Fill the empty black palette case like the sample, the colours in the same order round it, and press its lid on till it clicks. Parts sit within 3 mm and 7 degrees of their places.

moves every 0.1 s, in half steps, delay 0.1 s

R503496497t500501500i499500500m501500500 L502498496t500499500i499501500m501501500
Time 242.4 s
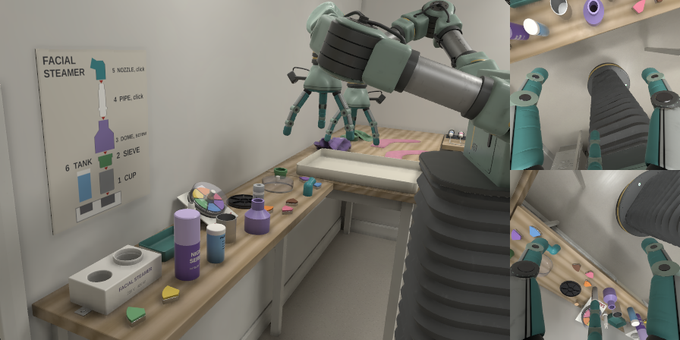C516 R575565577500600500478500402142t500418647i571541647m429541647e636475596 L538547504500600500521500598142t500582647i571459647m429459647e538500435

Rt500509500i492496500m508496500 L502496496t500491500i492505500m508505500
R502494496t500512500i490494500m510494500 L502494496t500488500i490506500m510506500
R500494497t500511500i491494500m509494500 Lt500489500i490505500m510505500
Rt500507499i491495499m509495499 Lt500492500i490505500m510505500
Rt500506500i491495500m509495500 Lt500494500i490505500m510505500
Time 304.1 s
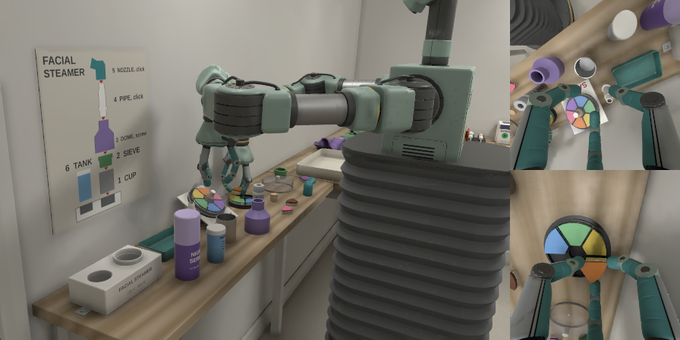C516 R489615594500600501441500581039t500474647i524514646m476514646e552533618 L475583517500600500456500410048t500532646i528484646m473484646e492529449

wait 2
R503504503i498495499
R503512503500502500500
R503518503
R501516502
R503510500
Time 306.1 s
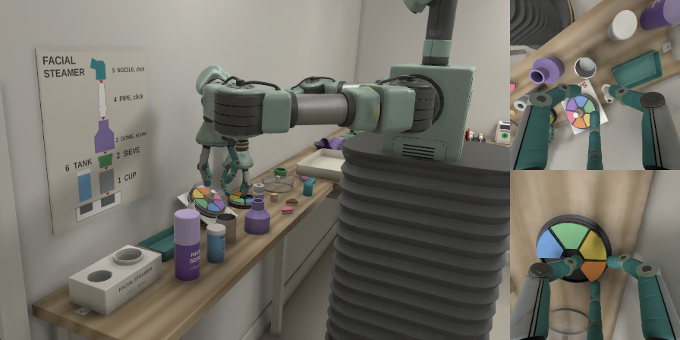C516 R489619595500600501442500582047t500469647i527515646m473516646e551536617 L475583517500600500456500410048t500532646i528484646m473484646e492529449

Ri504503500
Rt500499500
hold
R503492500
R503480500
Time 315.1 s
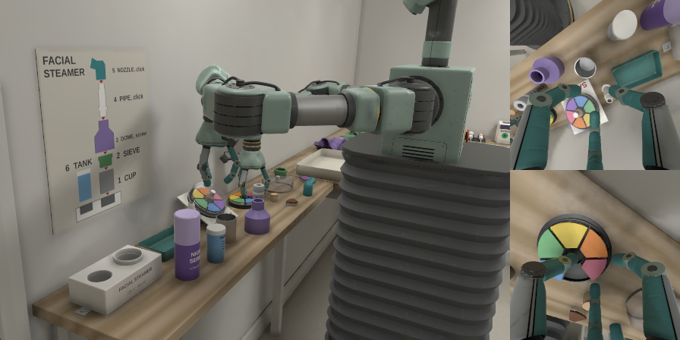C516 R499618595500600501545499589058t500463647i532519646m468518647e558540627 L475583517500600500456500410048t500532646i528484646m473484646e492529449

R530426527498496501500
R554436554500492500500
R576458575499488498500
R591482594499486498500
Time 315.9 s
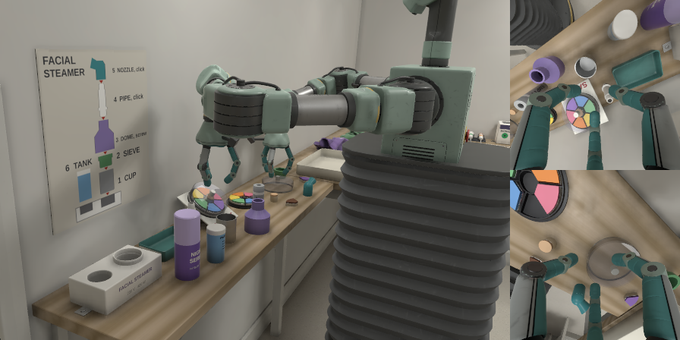C516 R522606620500600500533500595058t500463647i532519646m468519647e581529649 L475583517500600500456500410048t500532646i528484646m473484646e492529449

R600496602502484499500
R599498600502484499500
R596500597500486500500
R583512584499488498500
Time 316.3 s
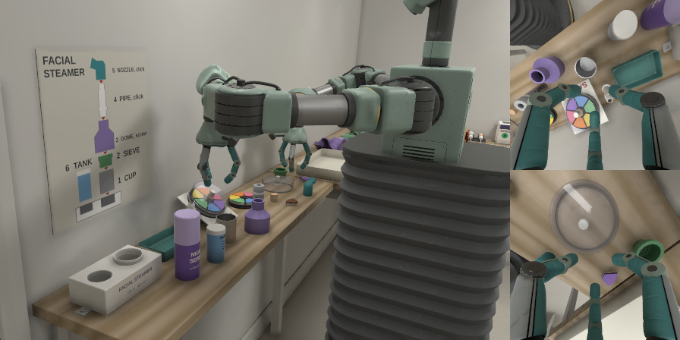C516 R540606640500600501523500597058t500463647i532519646m468519647e602527659 L475583517500600500456500410048t500532646i528484646m473484646e492529449

R568528569499490498500
R544544542
R522552521502496499500
R507538505
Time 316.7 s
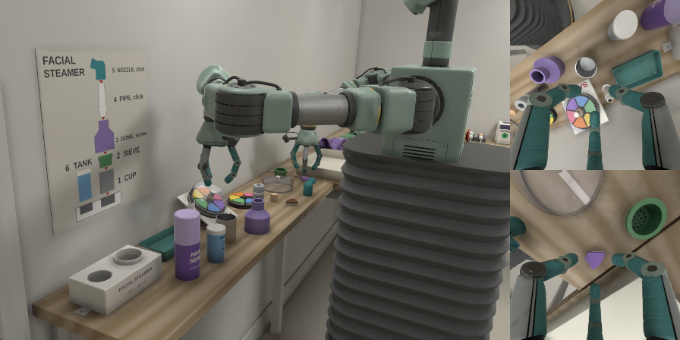C516 R552613652500600500517500599058t500463647i532519646m468519647e617530663 L475583517500600500456500410048t500532646i528484646m473484646e492529449

R503518500
R502502499
hold
hold
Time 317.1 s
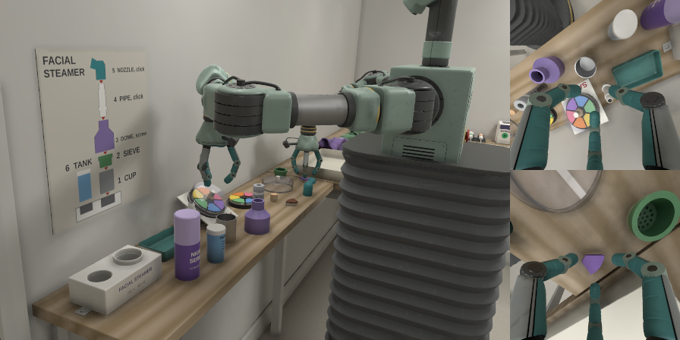C516 R552616652500600500517500599058t500463647i532519646m468519647e617531663 L475583517500600500456500410048t500532646i528484646m473484646e492529449

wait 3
R500498497
R499498496
hold
hold
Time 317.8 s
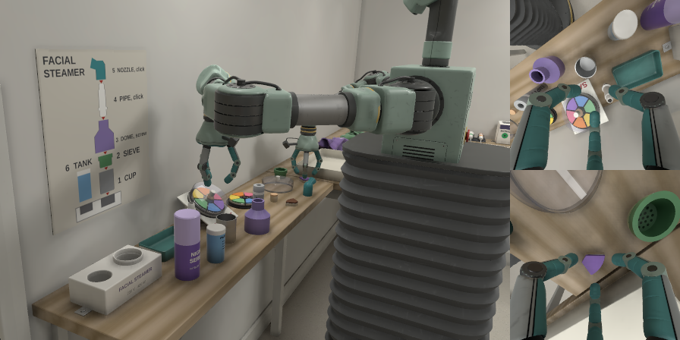C516 R552616652500600500517500599058t500463647i532519646m468519647e616531663 L475583517500600500456500410048t500532646i528484646m473484646e492529449

hold
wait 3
R503510497t500505500i496498500m504497500
R504522499
R504526499t500505500i496497500m504497500
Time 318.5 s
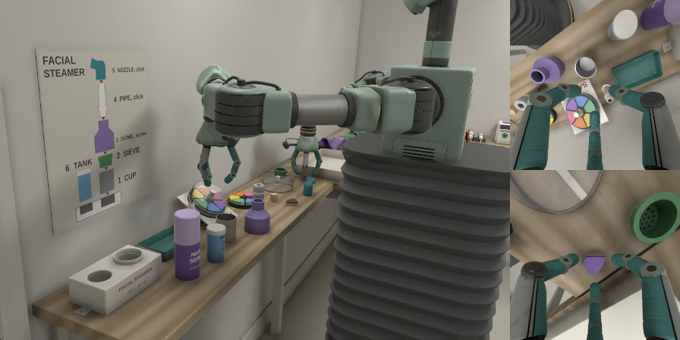C516 R552617651500600500517500599053t500465647i530518646m470517647e616531663 L475583517500600500456500410048t500532646i528484646m473484646e492529449

R503518500t500505500i496497500m505498500
R503510497t500505500i496498500m505498500
Rt500505500i496498500m505498500
Rt500505500i496498500m504497500
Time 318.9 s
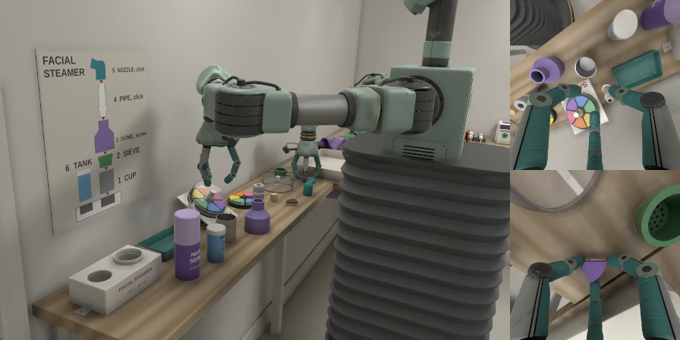C516 R552621652500600500517500599042t500472647i525515646m475515647e616533662 L475583517500600500456500410048t500532646i528484646m473484646e492529449

R502496499t500501500i500499500m501499500
Rt500503499i496497499m505497498
Rt500505498i494496498m507495497
Rt500506498i493496497m507495497
Rt500506498i494496498
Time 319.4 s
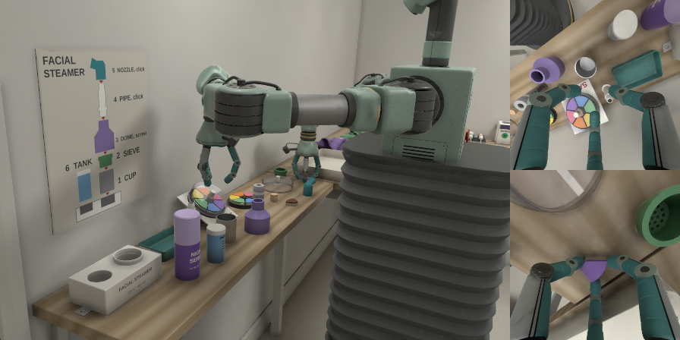C516 R552621652500600500517500599038t500473647i524514647m477514646e616534662 L475583517500600500456500410048t500532646i528484646m473484646e492529449

hold
Rm505495498
hold
hold
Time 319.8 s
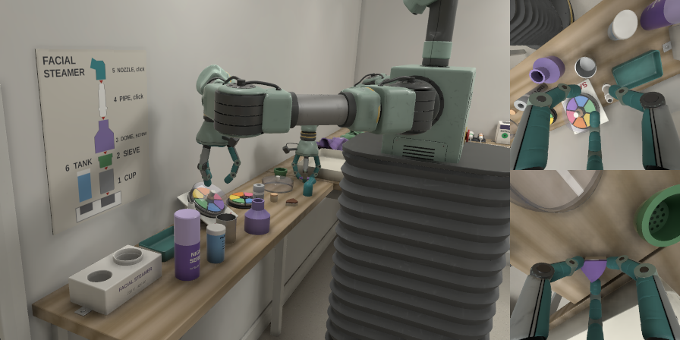C516 R552621652500600500517500599037t500473647i523514646m478514646e616534662 L475583517500600500456500410048t500532646i528484646m473484646e492529449

R500486497
R499468496500502500500
R489438483500510500500
R477418465500522500500
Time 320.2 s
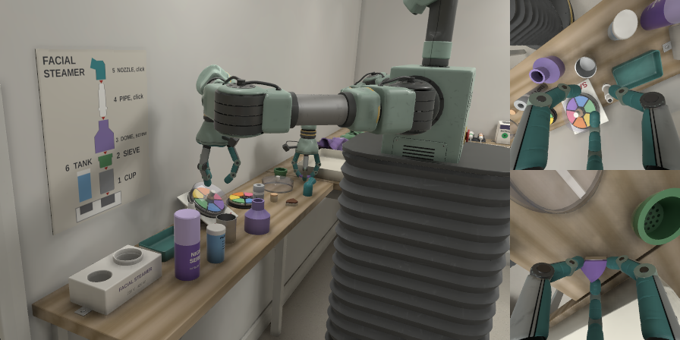C516 R552616651501600500519500598037t500473647i522514646m478514646e616531663 L475583517500600500456500410048t500532646i528484646m473484646e492529449

R453422435501538502500i497495498
R434444409500552500500
R421472392500562500500
R414488387500568500500
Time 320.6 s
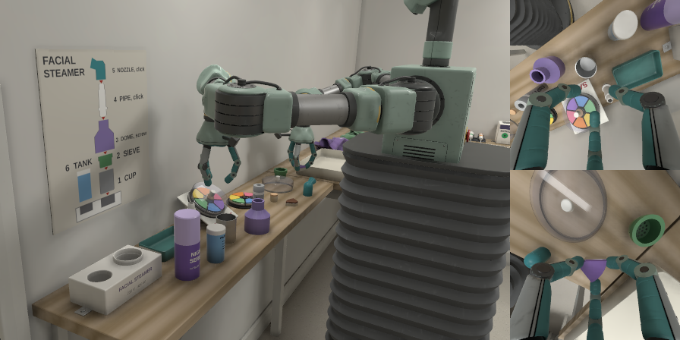C516 R541605636500600500546500589037t500473647i523513646m478514646e604528660 L475583517500600500456500410048t500532646i528484646m473484646e492529449

R414498384500570500500m504494499
R413498382498570501500
R415498381498570501500
R413498382501572502500
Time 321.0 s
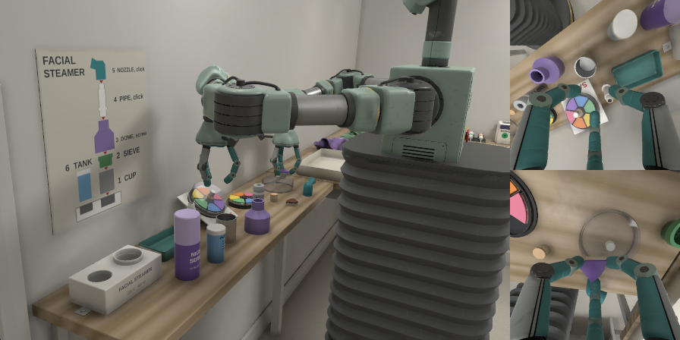C516 R526605617500600500577500564037t500472647i523513646m478513647e588531654 L475583517500600500456500410048t500532646i528484646m473484646e492529449

R414498384500572500500
R415500388501568502500
R428510401498560501500
R443524420500548503500
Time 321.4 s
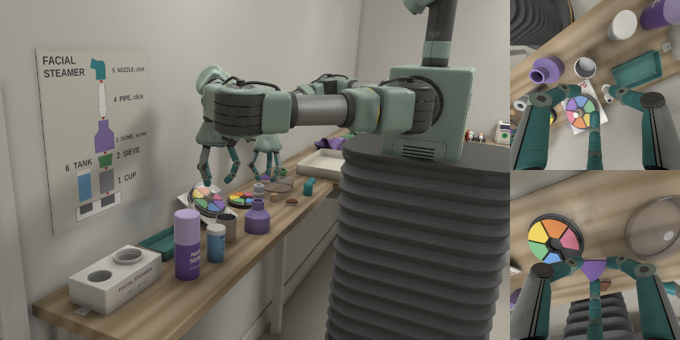C516 R510606596501600500597499525037t500472647i523513646m478513647e568535639 L475583517500600500456500410048t500532646i528484646m473484646e492529449

R464540449500532503500
R483550475501516502500
R497540493500506500500
R503520500
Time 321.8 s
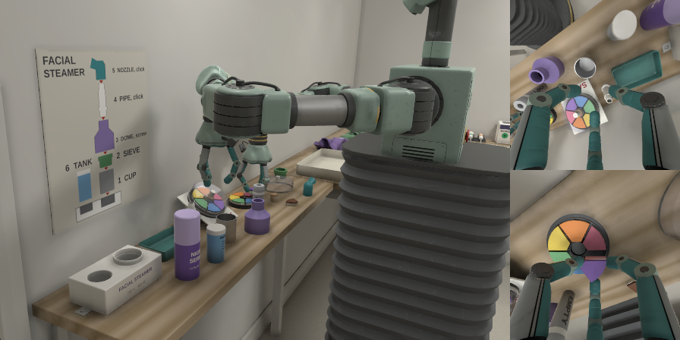C516 R503614587501600501600499506037t500472647i523513646m478513647e559543628 L475583517500600500456500410048t500532646i528484646m473484646e492529449

R503504500
hold
Ri498496499m504494497
hold
hold
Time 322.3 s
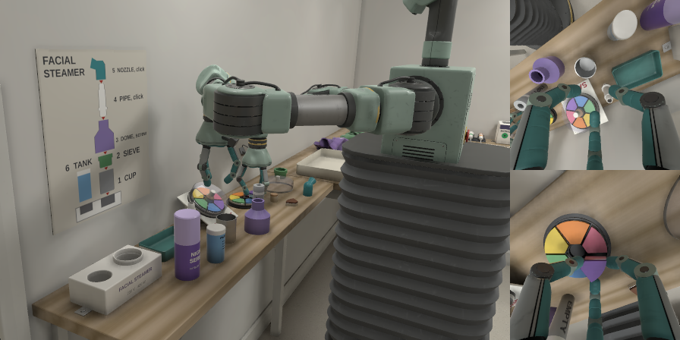C516 R503615587501600500600499506037t500472647i523513646m478513647e559544628 L475583517500600500456500410048t500532646i528484646m473484646e492529449

hold
hold
R505498503
hold
hold
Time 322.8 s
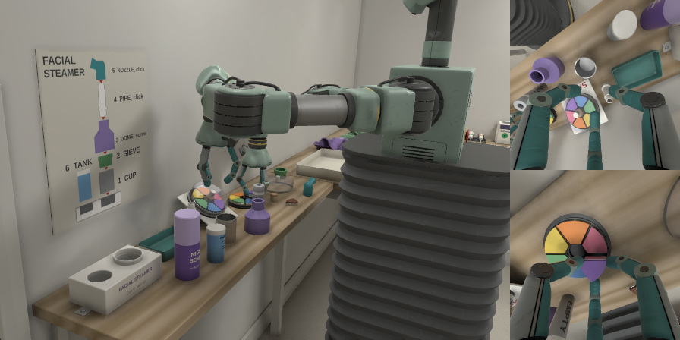C516 R503615587500600500600500506037t500472647i523513646m478513646e559544628 L475583517500600500456500410048t500532646i528484646m473484646e492529449

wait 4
R506504501
R506510501
R506516501
R504514502t500508497m503495498
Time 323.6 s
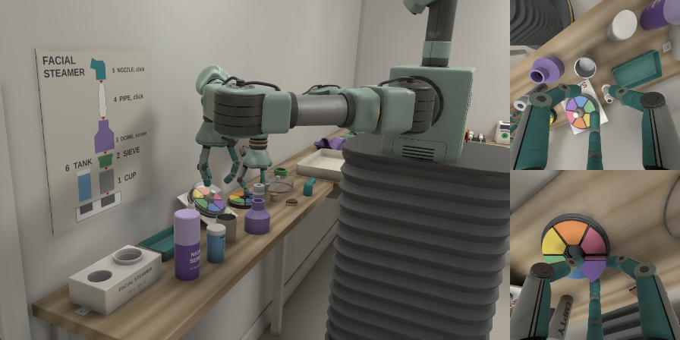C516 R504616587501600500600499506037t500472647i523513646m478513646e560544628 L475583517500600500456500410048t500532646i528484646m473484646e492529449

R504512502
R503508500
hold
hold
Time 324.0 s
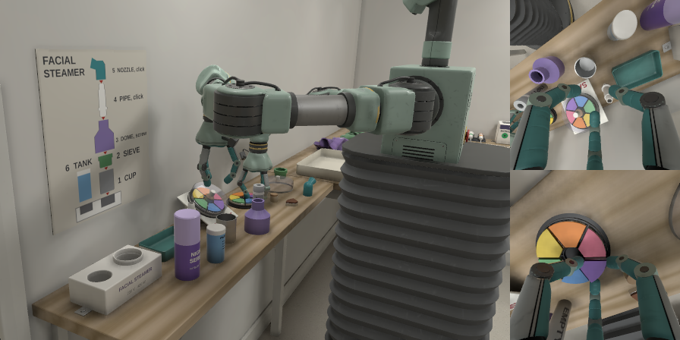C516 R504619587501600500600499506037t500472647i523513646m478513646e560546628 L475583517500600500456500410048t500532646i528484646m473484646e492529449

hold
Rt500504499i499498500m502497500
Rt500501500i499500500m501500500
Rt500499500i501501500m499501500
Rt500497500i503501500m497501500
Rt500497500i504502500m496501500
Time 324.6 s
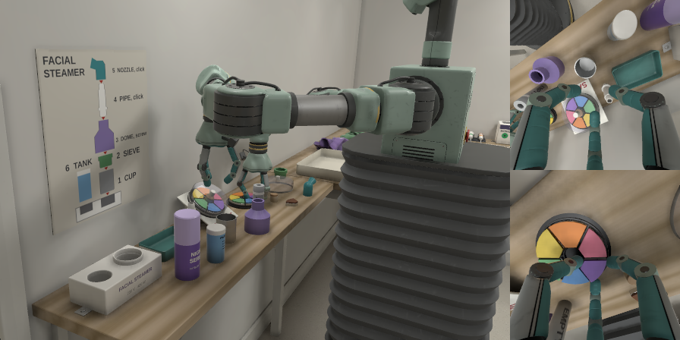C516 R504619587501600500600499506041t500470647i524514646m477514646e560546628 L475583517500600500456500410048t500532646i528484646m473484646e492529449

Ri503501500m497501500
Rm498501500
Ri501501500m498501500
R503492500
R503482500
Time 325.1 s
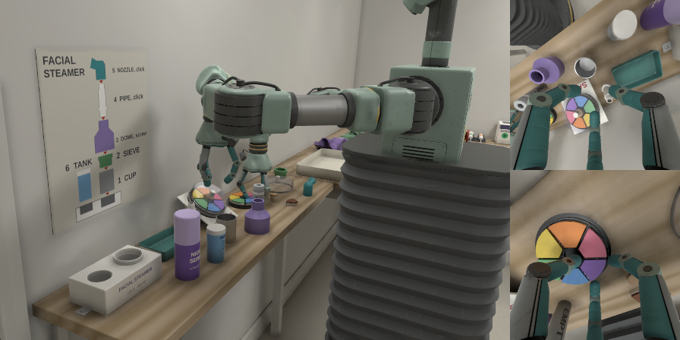C516 R504619587501600500600499506047t500468647i527515646m473515646e560546628 L475583517500600500456500410048t500532646i528484646m473484646e492529449

R508466504500502500500
R518450506500508500500
R534450514500518500500e524484530
R559466522498530501500
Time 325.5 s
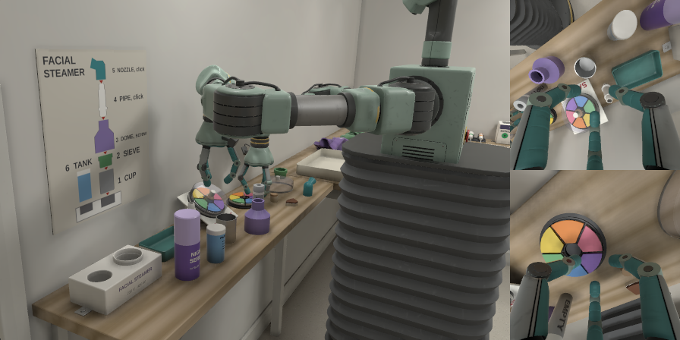C516 R506612588500600500600500501047t500468647i528516646m472516646e562542631 L475583517500600500456500410048t500532646i528484646m473484646e492529449

R570486526500536500500
R567498526500534500500
R548502518500524500500
R529512510500514500500
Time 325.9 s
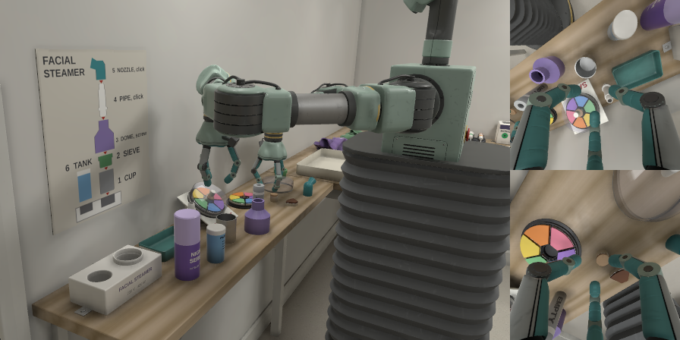C516 R517610592500600500598500482048t500468647i528516646m472516646e569543638 L475583517500600500456500410048t500532646i528484646m473484646e492528449

R513516503
R504514499
R501506502
hold
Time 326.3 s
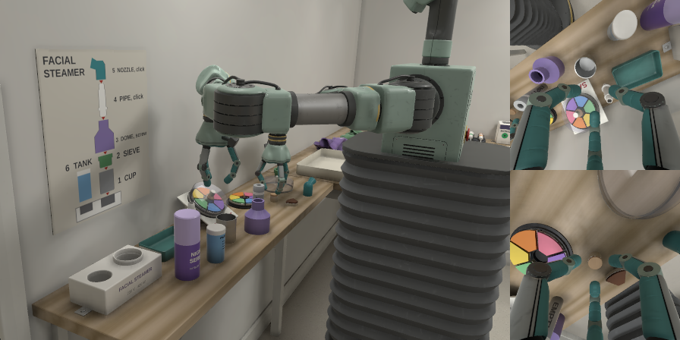C516 R519613593500600500598500478048t500468647i528516646m472516646e571546640 L475583517500600500456500410048t500532646i528484646m473484646e492528449

R503498500
hold
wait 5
R503512500t500506499i496498500m504498500
R503524500
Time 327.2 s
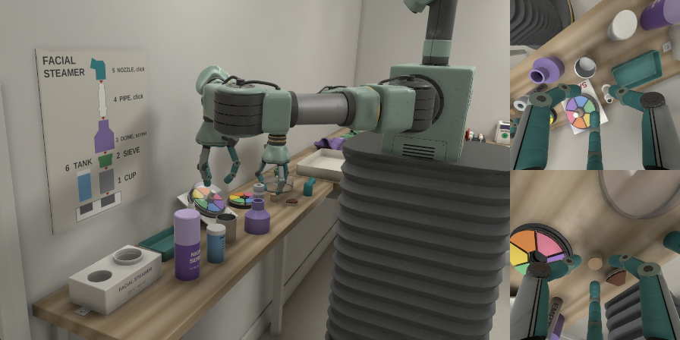C516 R519613593500600500598500478048t500468647i528516646m472516646e571546640 L475583517500600500456500410048t500532646i528484646m473484646e492528449

R504528502t500506499i496498500m504498500
R503520500t500505500i496498500m504498500
R503510500t500504500i496498500m504498500
Rt500504500i496498500m504498500
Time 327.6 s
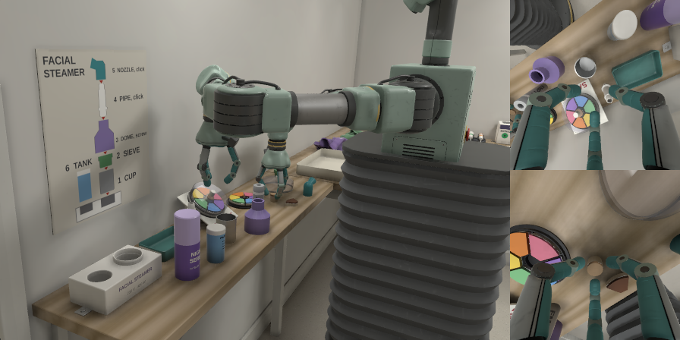C516 R519618593500600500598500478035t500476646i522513646m478513646e572549639 L475583517500600500456500410048t500532646i528484646m473484646e492528449

Rt500504500i496498500m504498500
Rt500504500i496498500m504498500
Rt500504500i496498500m504497500
Rt500504500i496497500m504497500
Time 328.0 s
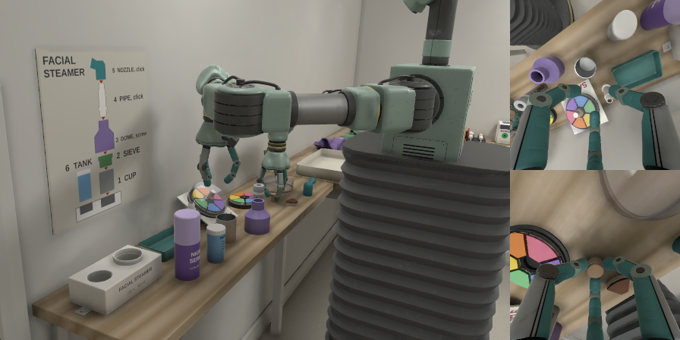C516 R519619593500600500598500478026t500481646i518511646m482511647e572549639 L475583517500600500456500410048t500532646i528484646m473484646e492528449

Rt500501500i499499500m501499500
Rt500503498i495497497m505497497
Rt500506497i492495496m508496496
Ri493496496
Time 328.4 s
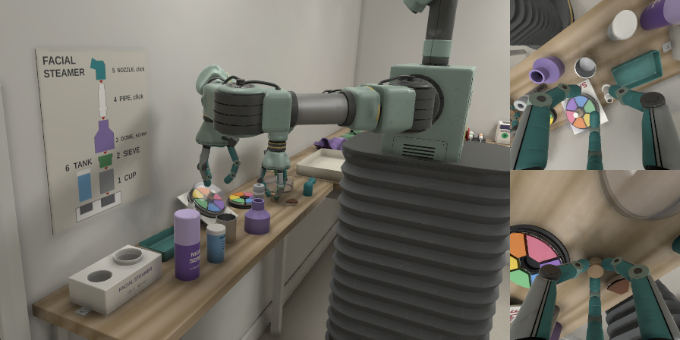C516 R519619593500600500598500478022t500482646i517510646m483510646e572549639 L475583517500600500456500410048t500532646i528484646m473484646e492528449

Rt500505498
hold
hold
R501484502
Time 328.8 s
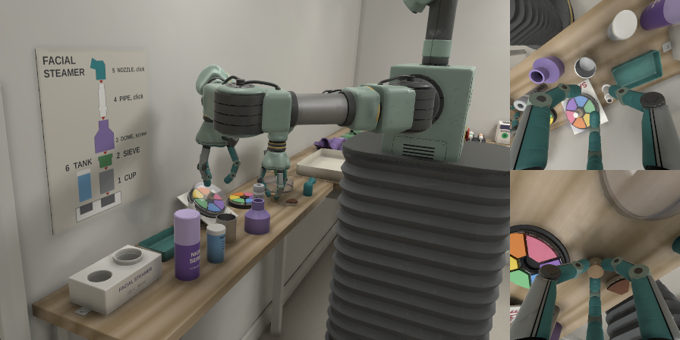C516 R519619593500600500598500478021t500482646i517510646m484510646e572549639 L475583517500600500456500410048t500532646i528484646m473484646e492528449

R497470500
R483450495
R463440489
R429452482
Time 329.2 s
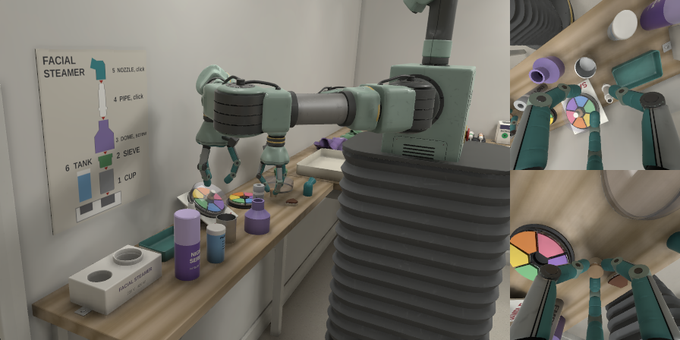C516 R516612592500600500598500478021t500482646i517510646m484510646e569544638 L475583517500600500456500410048t500532646i528484646m473484646e492528449

R403474475
R399492473
R410498477
R443510487
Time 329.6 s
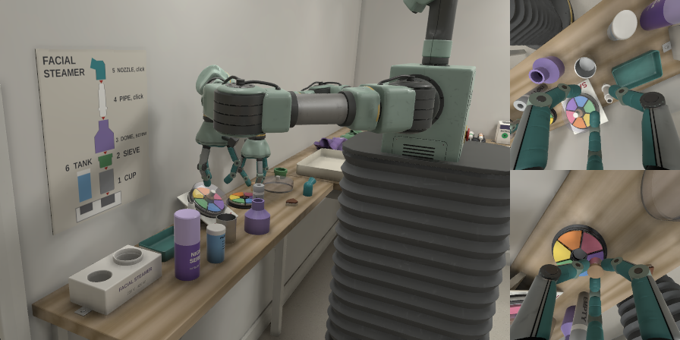C516 R498609588501600500598499478021t500482646i517510646m484510646e557541625 L474583517500600500456500410048t500532646i528484646m473484646e492528449

R472522494
R494522499
R500512500
R503502500
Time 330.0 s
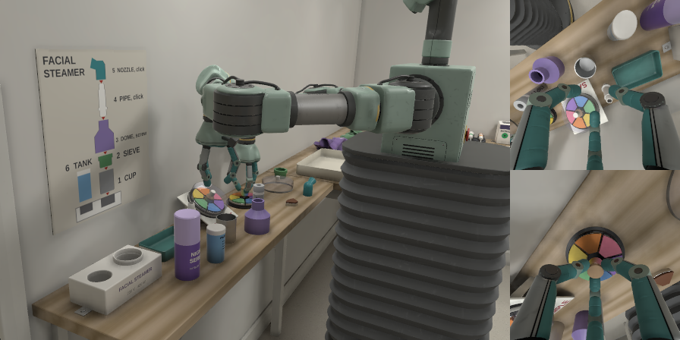C516 R494612587500600500598500478021t500482646i517510646m484510646e555543622 L475583517500600500456500410048t500532646i528484646m473484646e492528449

hold
R503498500
hold
hold
hold
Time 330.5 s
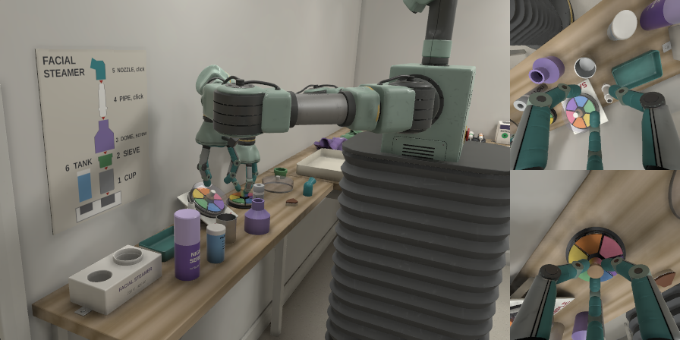C516 R494613587500600500598500478021t500482646i517510646m484510646e555544621 L475583517500600500456500410048t500532646i528484646m473484646e492528449

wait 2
R503504500
R504512502
R506516501
R504516502
R503512500
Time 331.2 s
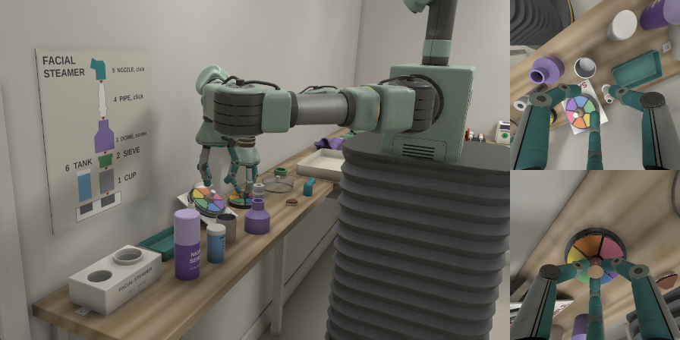C516 R494615587500600500598500478021t500482646i517510646m484510646e555545621 L475583517500600500456500410048t500532646i528484646m473484646e492528449

R503508500
hold
hold
R503498500i494497498m507495497
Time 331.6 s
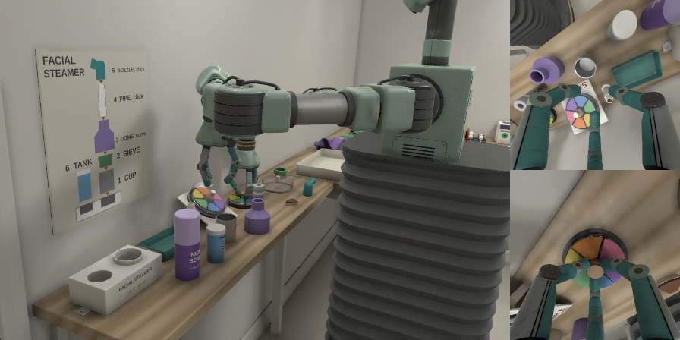C516 R494617587500600500598500478021t500482646i517510646m484510646e555546621 L475583517500600500456500410048t500532646i528484646m473484646e492528449

hold
hold
hold
Rt500503499i497498499m503498499
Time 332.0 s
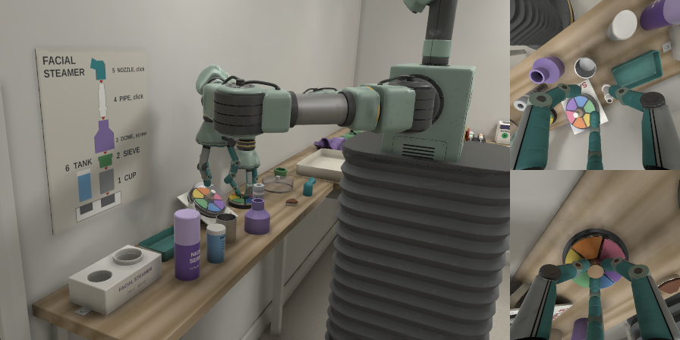C516 R494617587500600500598500478021t500482646i517510646m484509646e555546621 L475583517500600500456500410048t500532646i528484646m473484646e492528449

Rt500501500i500500499m501500500
Rt500498500i501501500m499501500
Rt500497500i502501500m497501500
Rt500496500i503502500m496502500
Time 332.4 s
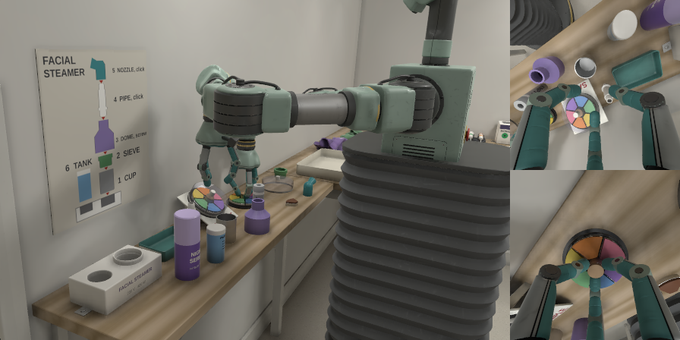C516 R494617587500600500598500478023t500481647i518510646m483510647e555546621 L475583517500600500456500410048t500532646i528484646m473484646e492528449

Rt500496500i503502500m496502500
Rm496502500
Rt500497500
R504490502
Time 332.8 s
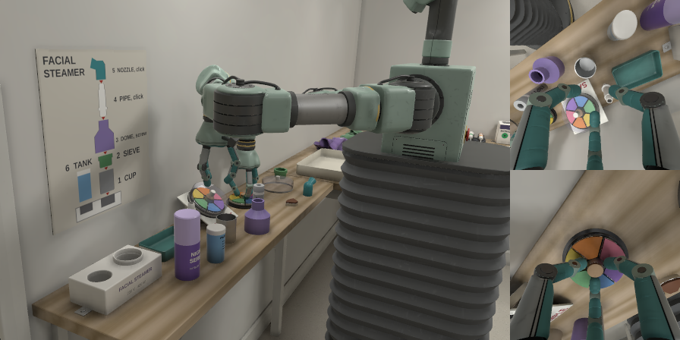C516 R494617587500600500598500478032t500476646i521512646m479512646e555546621 L475583517500600500456500410048t500532646i528484646m473484646e492528449

R504478502i501501500
R509458511m501500500
R519438523m501500500
R539438548
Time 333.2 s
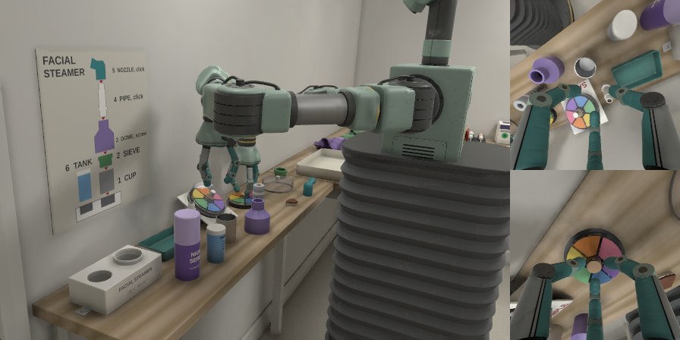C516 R495612588500600500598500478034t500475646i522513646m478512646e555544622 L475583517500600500456500410048t500532646i528484646m473484646e492528449

R560456578
R577480602
R584494614
R586498616e594500581
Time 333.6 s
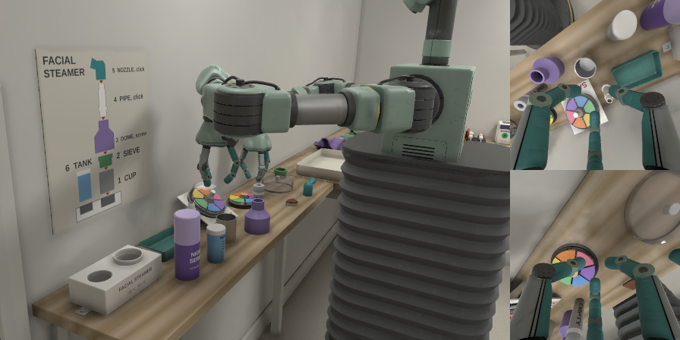C516 R507605605500600500598501478034t500475646i522513646m479512646e569538639 L475583517500600500456500410048t500532646i528484646m473484646e492528449

R587498615e595500573
R577496602e586498559
R564496582
R542502556
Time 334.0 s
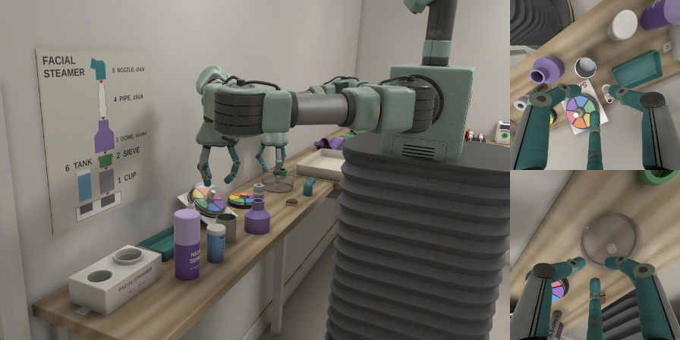C516 R520605623500600500598500478034t500475646i522513646m479512646e583538650 L475583517500600500456500410048t500532646i528484646m473484646e492529449

R524512530
R510516510
R503514500m499500500
hold
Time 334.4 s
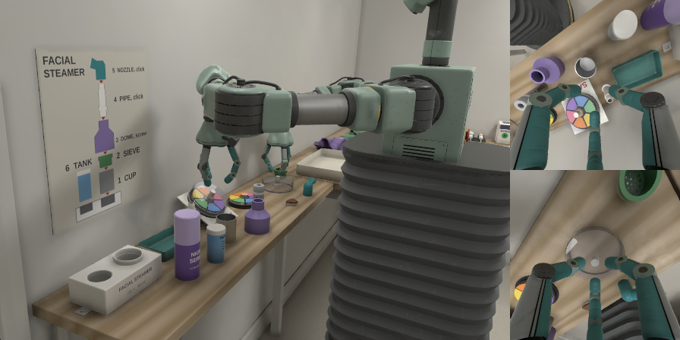C516 R524608629500600500598500478034t500475646i522513646m479512646e590538653 L475583517500600500456500410048t500532646i528484646m473484646e492529449

hold
hold
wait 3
R500498497
hold
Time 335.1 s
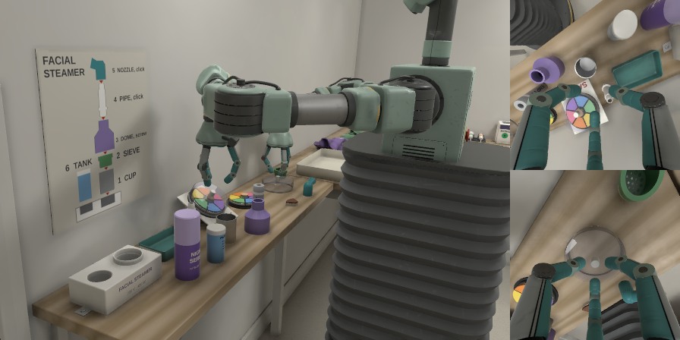C516 R524608629500600500598500478034t500475646i522513646m478512646e589539653 L475583517500600500456500410048t500532646i528484646m473484646e492529449

hold
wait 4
R503512500t500504500i496498500m504498500
R506528501
R506532501t500504500i496498500
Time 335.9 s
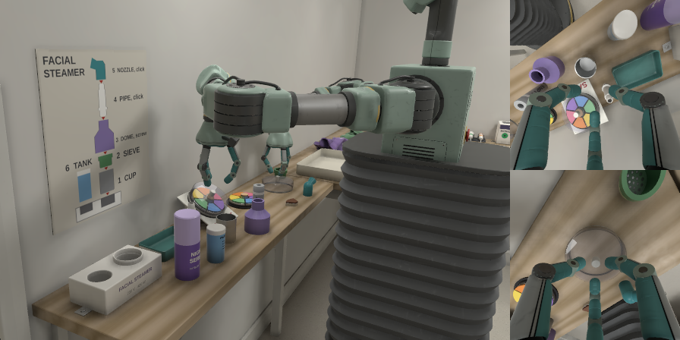C516 R524610629500600500598500478031t500477646i520512646m480512646e589540653 L475583517500600500456500410048t500532646i528484646m473484646e492529449

R504524499t500504500i496497500m504498500
R502510499t500504500m504498500
Rt500504500i496497500m504498500
Rt500504500i496497500m504498500
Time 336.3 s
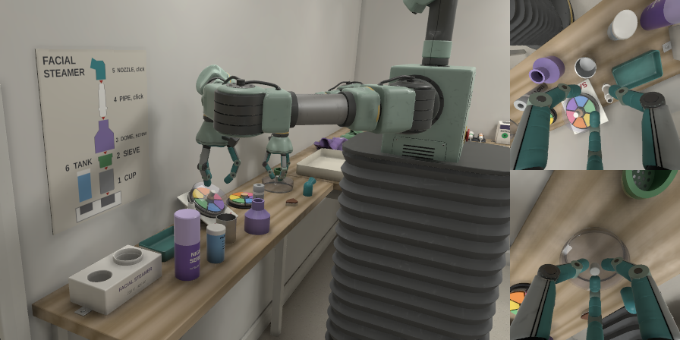C516 R524614629500600500598500478021t500482646i516510646m484509646e589542653 L475583517500600500456500410048t500532646i528484646m473484646e492529449

Rt500504500i496498500m504498500
Rt500505500i496498500m504498500
Rt500499500i495497500m504497500
Rm500499500
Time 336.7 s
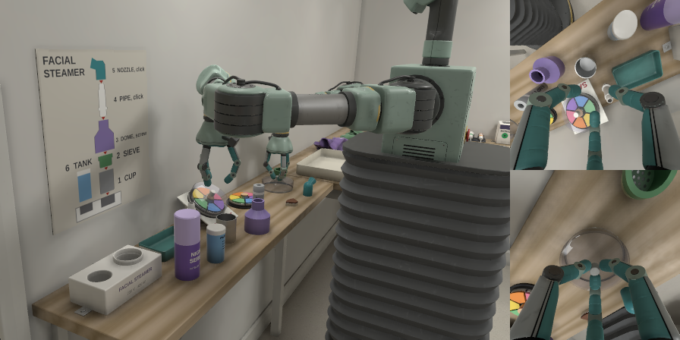C516 R524614629500600500598500478013t500486647i513508647m488508647e589542653 L475583517500600500456500410048t500532646i528484646m473484646e492529449

Rt500504498i496498498m503497498
Rt500510496i490495494m510494494
Rt500514494i485492491m516491491
Rt500514494i485491490m517490490
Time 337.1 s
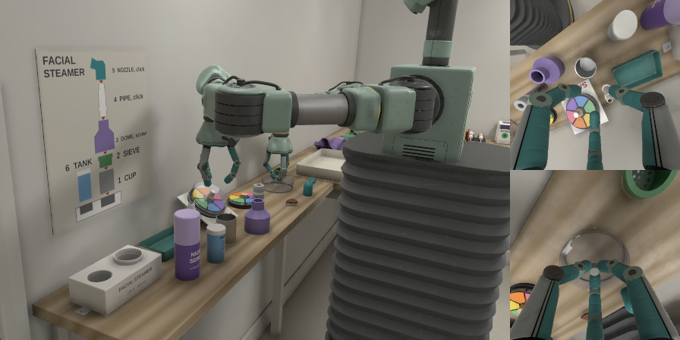C516 R524614629500600500598500478011t500486646i511506646m488507646e589542653 L475583517500600500456500410048t500532646i528484646m473484646e492529449

hold
Ri485491490
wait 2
R502488499
R500472497
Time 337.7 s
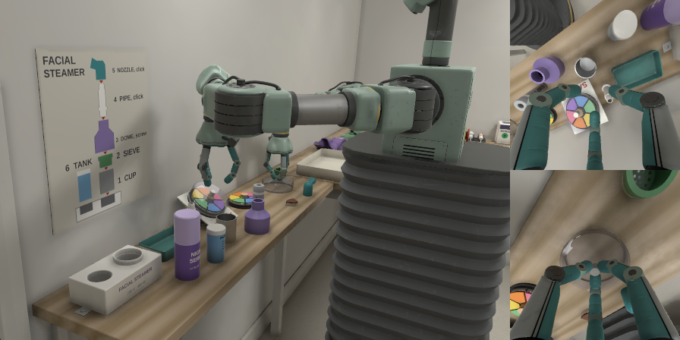C516 R524614628500600500598500478010t500487646i511507646m489507646e589542653 L475583517500600500456500410048t500532646i528484646m473484646e492529449

R490444485
R479426468
R458434439
R441458414
